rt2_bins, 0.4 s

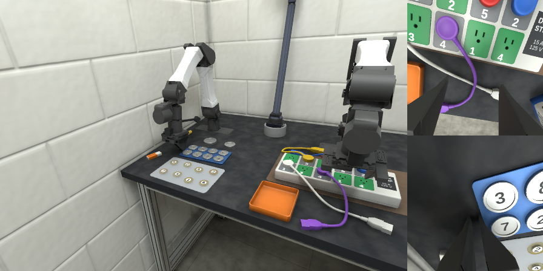R 326 -309 13, 11 -3 -99, 3 100 -3, 12. L 397 294 101, -10 0 -100, -3 100 0, 75. Camera 1014 252 455, -77 -50 -40, -52 85 -7

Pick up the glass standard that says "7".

0 128 148 128 128 126 131 212 128 128 128 128 128 128 0
